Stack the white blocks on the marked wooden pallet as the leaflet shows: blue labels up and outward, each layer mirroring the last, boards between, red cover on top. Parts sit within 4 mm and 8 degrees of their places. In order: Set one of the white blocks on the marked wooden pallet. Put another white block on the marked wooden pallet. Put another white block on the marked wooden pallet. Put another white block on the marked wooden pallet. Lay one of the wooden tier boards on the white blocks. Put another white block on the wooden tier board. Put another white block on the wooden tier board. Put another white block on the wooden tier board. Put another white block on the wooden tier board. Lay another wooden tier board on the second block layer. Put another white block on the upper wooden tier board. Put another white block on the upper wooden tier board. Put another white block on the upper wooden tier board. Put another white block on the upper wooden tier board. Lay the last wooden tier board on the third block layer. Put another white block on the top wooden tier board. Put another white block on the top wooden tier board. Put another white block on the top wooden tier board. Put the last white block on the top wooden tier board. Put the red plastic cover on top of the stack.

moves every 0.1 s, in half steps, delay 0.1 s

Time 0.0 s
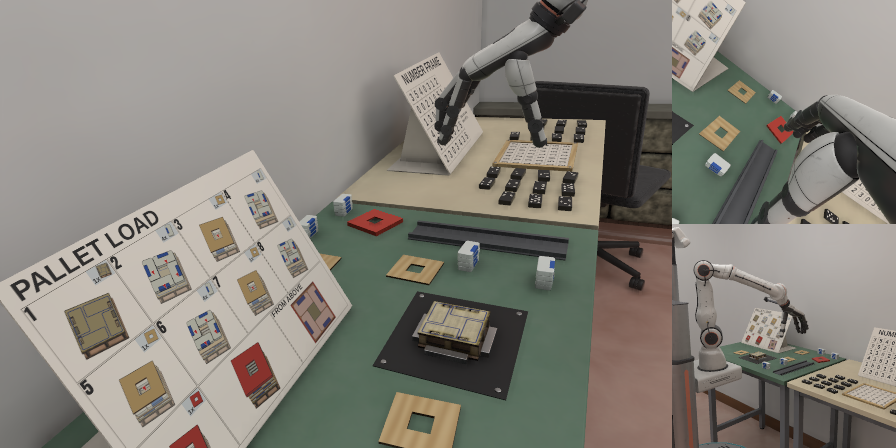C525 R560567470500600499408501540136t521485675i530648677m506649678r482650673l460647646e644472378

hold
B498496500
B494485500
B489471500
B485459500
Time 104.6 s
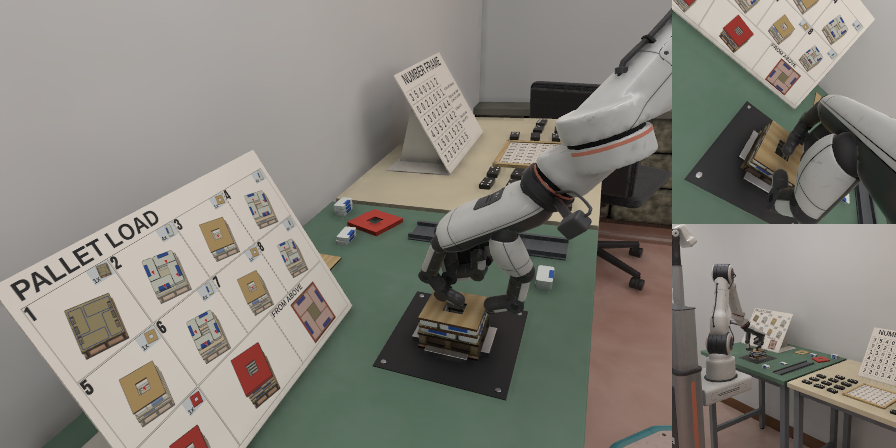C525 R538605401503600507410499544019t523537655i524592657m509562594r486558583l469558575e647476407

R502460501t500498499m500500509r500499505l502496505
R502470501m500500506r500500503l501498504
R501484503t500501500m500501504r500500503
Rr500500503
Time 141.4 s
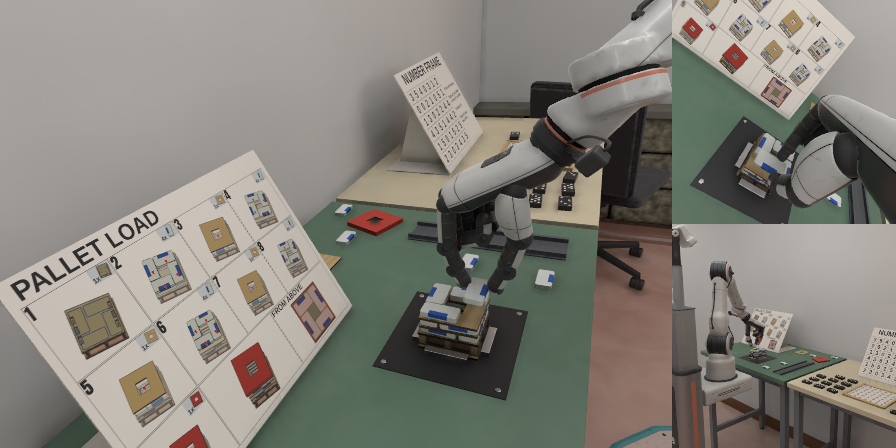C525 R539595399499600500409499542010t521542676i522584678m509564589r486560580l469559573e656474410

hold
hold
R503500503
hold
hold
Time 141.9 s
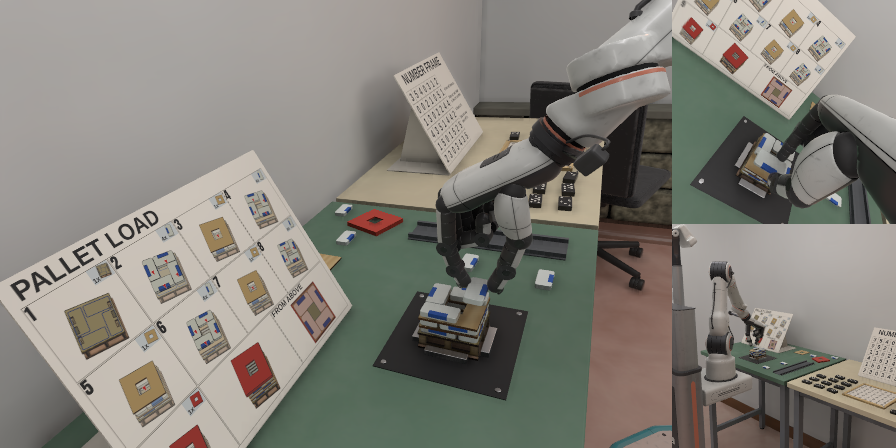C525 R539595399500600500409500542010t521542676i522584678m509564589r486560580l469559573e656474410

hold
R499508504500498500500
R494518504
R494524504
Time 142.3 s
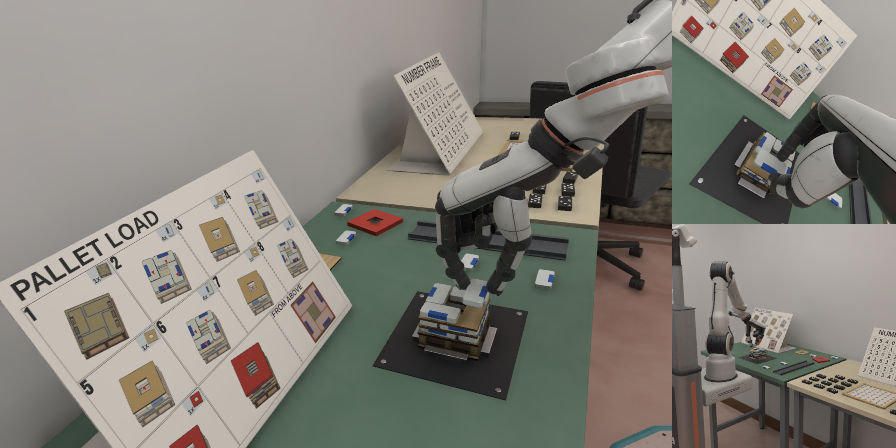C525 R539597400500600500409500541010t521542676i522584678m509564589r486560580l469559573e654474409

R497524503
R499524502
R501520503
R502514501
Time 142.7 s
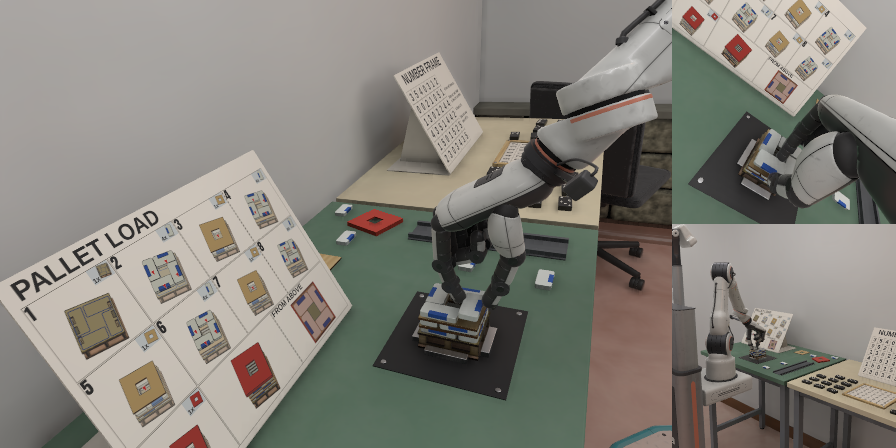C525 R538602400500600500409500541010t521542676i522584678m509564589r486560580l469559573e650475409

R502508501
R502504501
hold
hold
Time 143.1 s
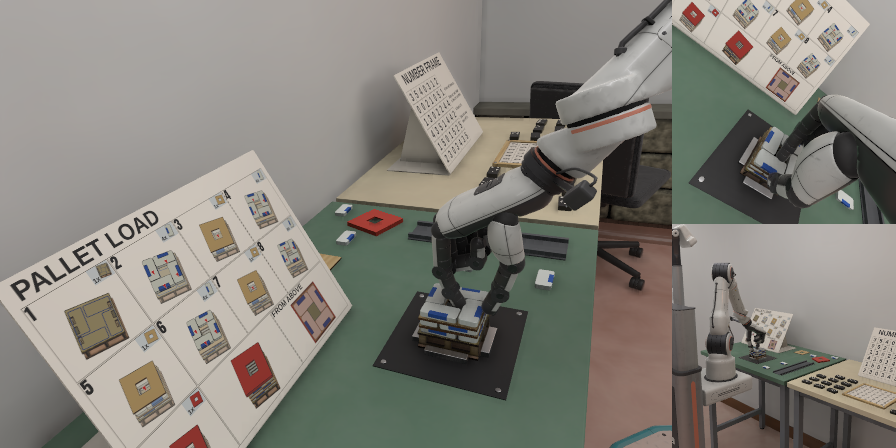C525 R538604400500600500409500541010t521542676i522584678m509564589r486560580l469559573e649475408

hold
Rt501506499i501495499
Rt499500500i500499500
Rt500499500i500501500
R501496503t500498500i500501500
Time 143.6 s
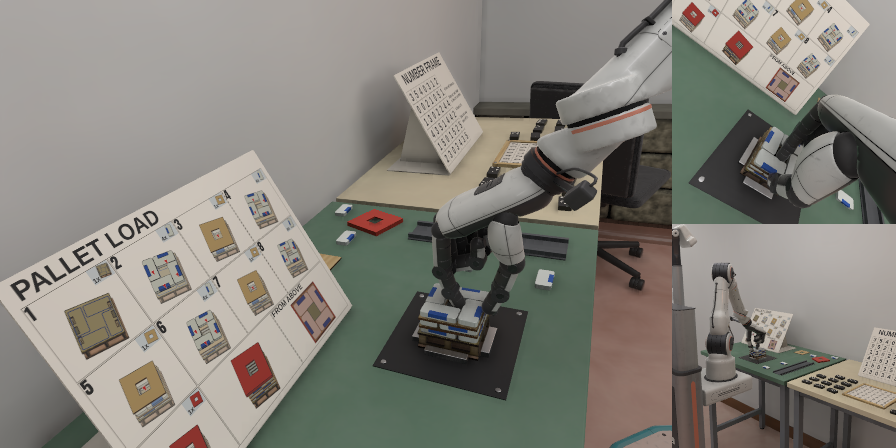C525 R538604400500600500409500541012t521541677i522585679m509564589r486560580l469559573e649475408

R501486503t500498500i499502500
R502476501t500498500i499503500
R502464501500498500500t500493500i499511500m500498506r500500504l500499502
R502458501t500495500m500499506r500498505l501497508
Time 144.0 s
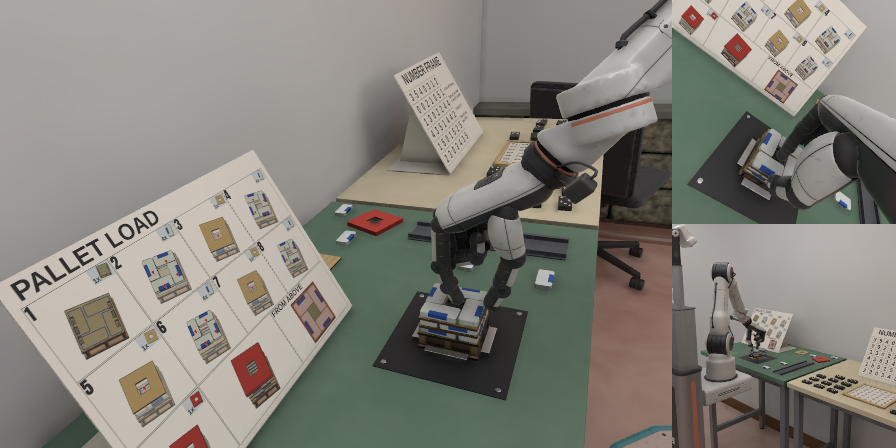C525 R538601400500600500409500541015t521539677i522588679m509564589r486560580l469559573e652474409

R504460501t501498500m500498511r500496506l500499506
R504472501m500500507r500498508l500499503
R502484501t500501500m500501506l500500502
Rm500500503r500501505l501500502
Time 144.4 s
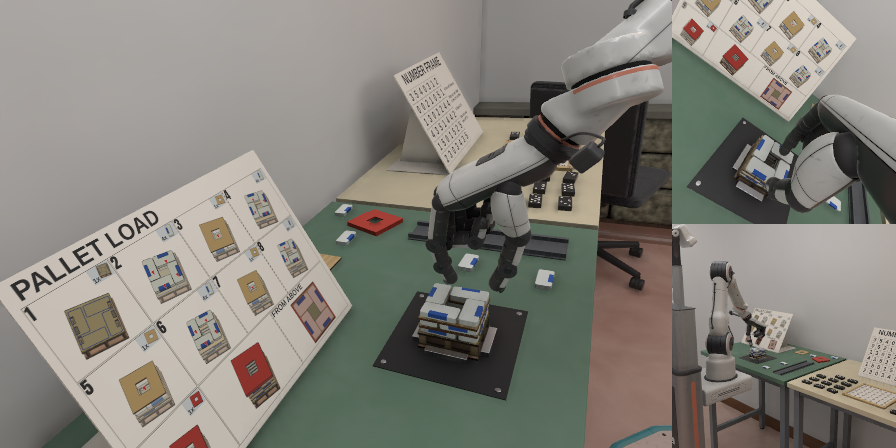C525 R538593400500600500409500541023t522536677i521598679m509562600r486557589l469557579e656474410

Ri500499499m500499505r500500503l501500502
Rm500500503r500500503l500500502
R501498503i500500499m500501502l500500502
Rt500495501i499508502l500500502
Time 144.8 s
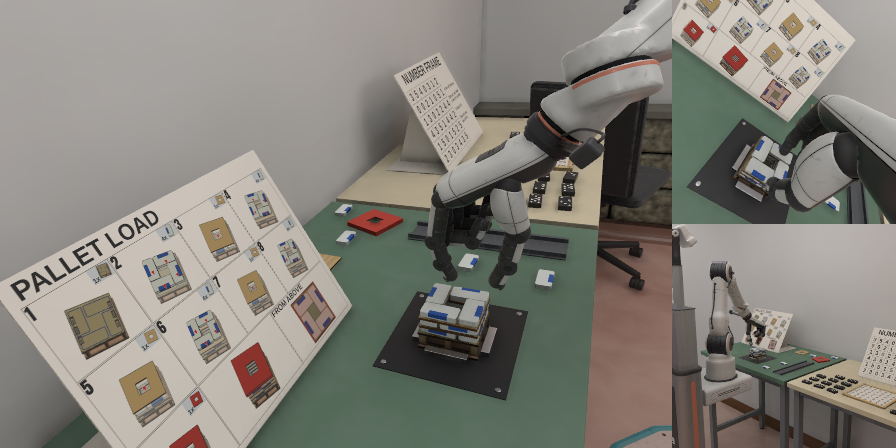C525 R538593400500600500409500541022t521535677i522597678m509562604r486557593l469557582e656474410

Rt500480503i499524503m500500501l501499502
Rt500466502i499535502
Rt500457497i500541496
Rt500467496i501528495l500500501
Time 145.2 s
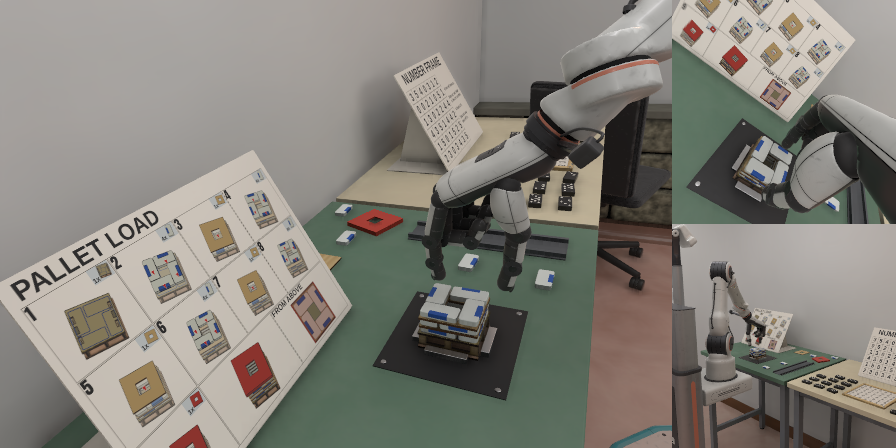C525 R538593400500600500409500541064t521510680i520628681m509562605r486557594l470556584e656474410

hold
hold
hold
R494500511t500507501i500497501
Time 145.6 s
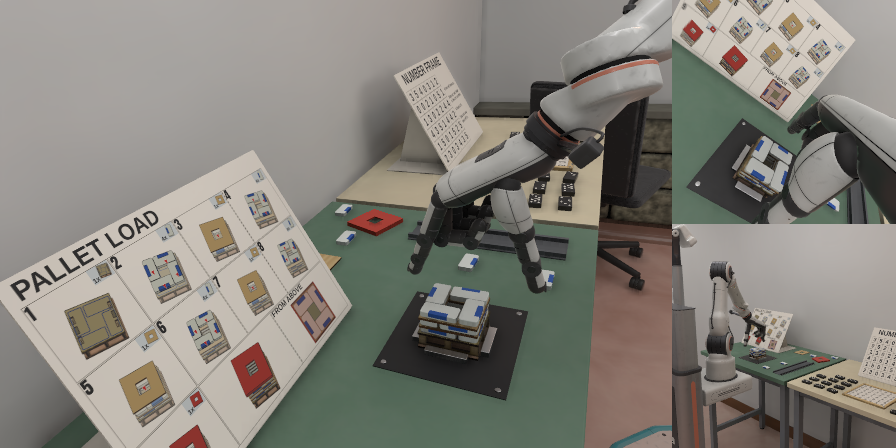C525 R538593400500600500409500541099t521484675i521648676m509562605r486557594l469556585e656474410

R484504522t500513502i500491502
R467508541t500516501i500489502
R452512559500502500500t500513500i500489500
R437518578t500510500i500489500
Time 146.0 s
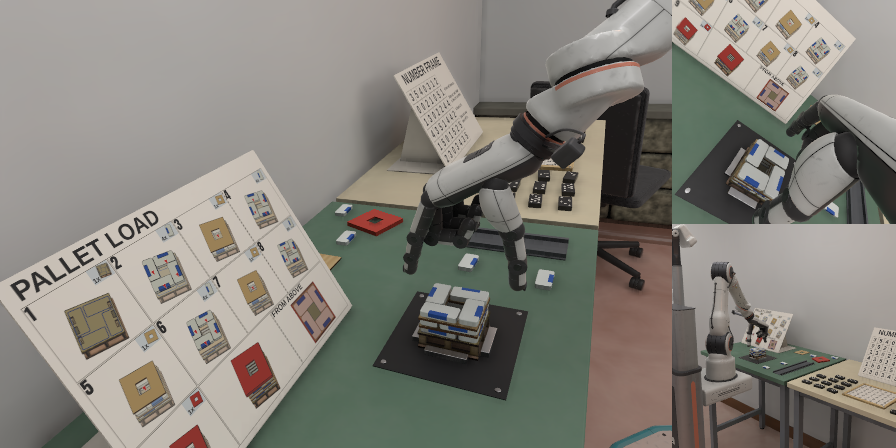C525 R532595406500600500409500541079t521499677i521638678m509562605r486557594l469556585e649475410

R427522587t500511500i500489500
R423526592t500514500i500488500
R423528594t500512500i500489500
R425530593501502504500t500509499i500489500
